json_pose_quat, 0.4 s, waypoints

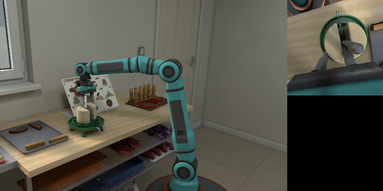R 599 336 156, -22 -1 -97, -8 100 0, 46. Base. Camera -733 1117 671, 70 -66 -28, -68 -74 4
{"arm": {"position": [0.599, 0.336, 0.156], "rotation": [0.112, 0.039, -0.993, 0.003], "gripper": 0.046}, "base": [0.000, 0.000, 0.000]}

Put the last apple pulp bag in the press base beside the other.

{"arm": {"position": [0.599, 0.342, 0.146], "rotation": [0.114, 0.039, -0.993, 0.003], "gripper": 0.036}}
